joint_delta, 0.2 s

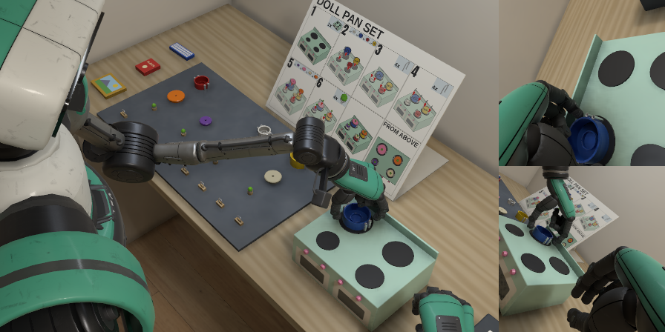R joints 23 22 -1 83 84 -74 -70, 538 -172 136, 21 46 -86, 36 79 50, 12, tips 15 33 124, 21 60 125, 4 61 125, -12 61 122, -28 63 109. L joints 30 13 -30 93 13 -73 7, 560 83 98, 5 10 -99, -93 37 -1, 40, tips 15 -9 124, 15 -84 125, 6 -44 74, -10 -40 66, -22 -39 59. Torso joints 291. Base. Camera 99 -584 1029, 24 66 -71, 94 -34 0

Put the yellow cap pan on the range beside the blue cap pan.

Rt500500500i500500500m500500500r500500500l500501500 L508501504512505481499499t500499500i500500500m500500500r500500500l501500501
